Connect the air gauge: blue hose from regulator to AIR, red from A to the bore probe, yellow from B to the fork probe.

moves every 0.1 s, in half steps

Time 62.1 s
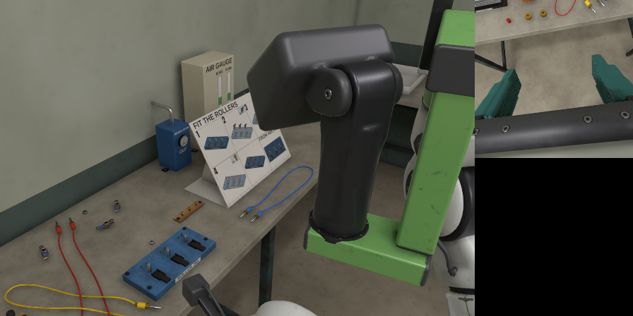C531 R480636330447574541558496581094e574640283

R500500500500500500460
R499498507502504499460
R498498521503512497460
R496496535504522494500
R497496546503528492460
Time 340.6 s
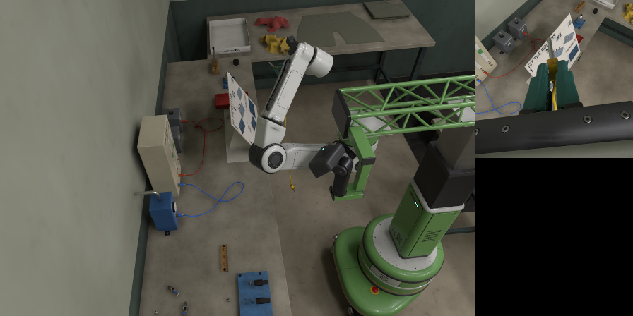C548 R527698535454554570573478565013e514718444

R460440485517508507500
R458442487517508507500
R460442487517506507500
R462442486517506507500
R462442486517506507500
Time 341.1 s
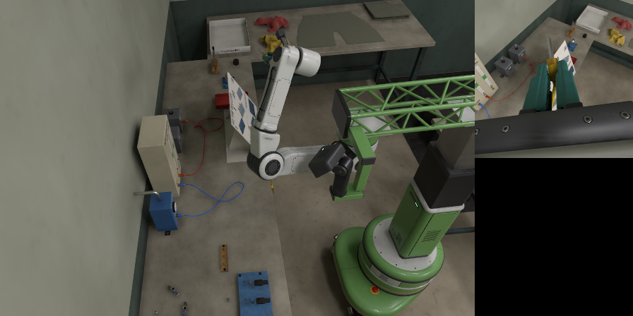C548 R517683532456540580578473556013e512723443

R462442486517508505500
R462442488517508505500
R466448489515506504500e498506499
R472458490512504503500
R485476494508502502500
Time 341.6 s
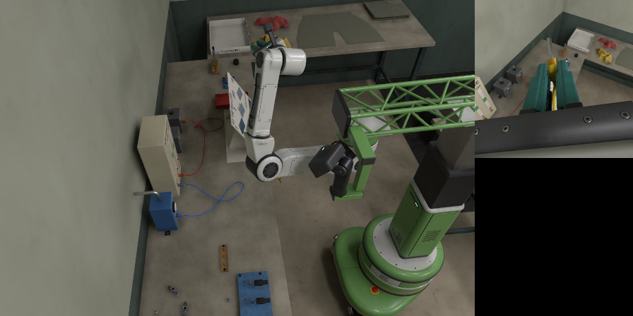C548 R508669528460528587582469548013e511725444

R494492498
hold
hold
hold
hold
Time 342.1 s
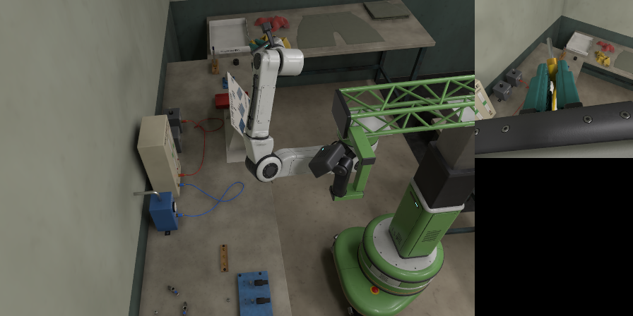C548 R507668528460526588583469547013e511726444

R502498501
hold
hold
hold
hold
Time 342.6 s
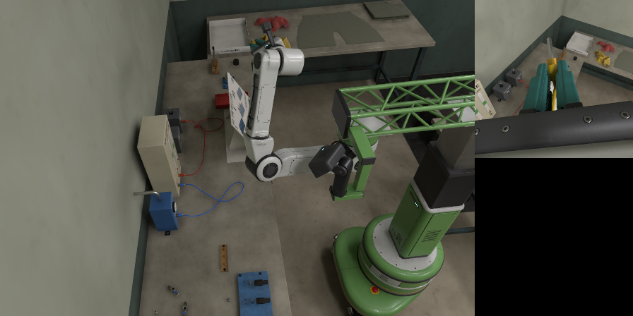C548 R507668528460526588583469547013e511726444

hold
hold
hold
hold
hold
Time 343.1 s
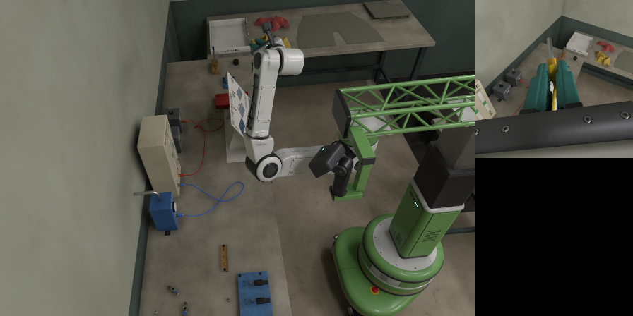C548 R507668528460526588583469547013e511726444

hold
R502496501
R506482500504500501500
R512466501508502502500
R514454502510504503500
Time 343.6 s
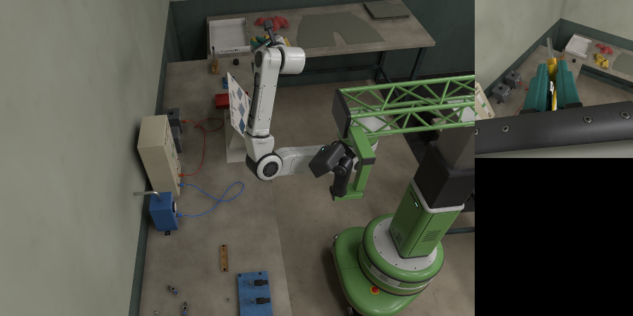C548 R508665528460524589583468546013e511724444

R516448502510504501500
R516448502510504501500
R512454501510502503500
R504466499
R497474497
